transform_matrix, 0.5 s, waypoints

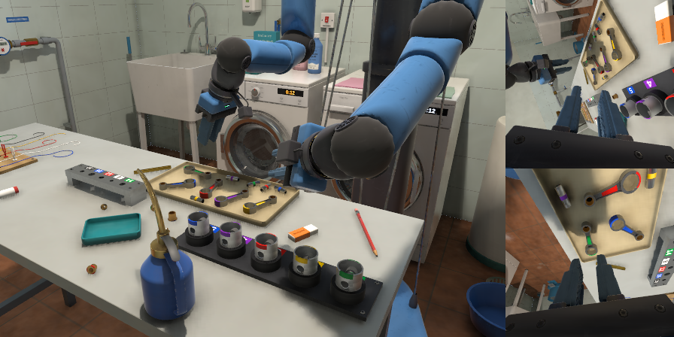R 385 -257 119, 3 -40 -92, 100 7 0, 22. L 515 61 172, -37 -82 -44, 53 20 -82, 26. Base. Camera 1036 437 441, -70 -59 -40, -64 77 0
right matrix: -0.069 0.997 0.030 0.385 0.914 0.075 -0.399 -0.257 -0.400 0.000 -0.916 0.119; gripper: 0.022
left matrix: -0.759 0.533 -0.373 0.515 0.541 0.198 -0.818 0.061 -0.362 -0.823 -0.439 0.172; gripper: 0.026
base: 0.000 0.000 0.000

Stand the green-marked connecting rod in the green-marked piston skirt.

right matrix: -0.070 0.997 0.029 0.384 0.914 0.076 -0.399 -0.258 -0.400 -0.001 -0.917 0.091
left matrix: -0.759 0.533 -0.373 0.515 0.541 0.198 -0.818 0.061 -0.362 -0.823 -0.439 0.144
